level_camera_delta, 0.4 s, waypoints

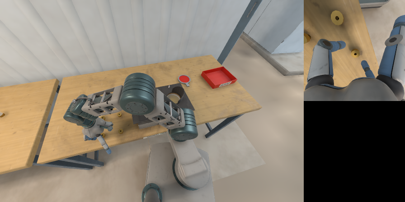R -296 641 207, 0 100 0, -82 0 -57, 72, tips 0 -47 158, 124 0 138, 0 45 158, -124 0 138. Base. Head 8 55. Camera 686, 0 82 57, 100 0 0

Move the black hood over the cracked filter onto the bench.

R564379542500553499552t500475500i500500500m500527500r501500501 B500500500 E500500
